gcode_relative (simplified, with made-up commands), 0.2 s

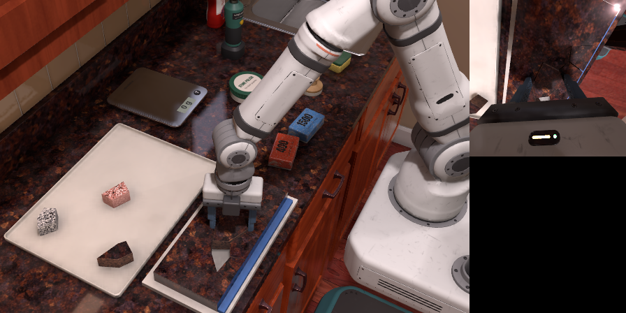R 385 272 55, 0 0 -100, -91 -41 0, 66. Camera 40 919 996, 33 -62 -71, -87 -49 2

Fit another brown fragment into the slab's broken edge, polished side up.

G91 G1 X0.7 Y-0.2 Z-1.7 A0.0 B0.0 C0.0 S56.8
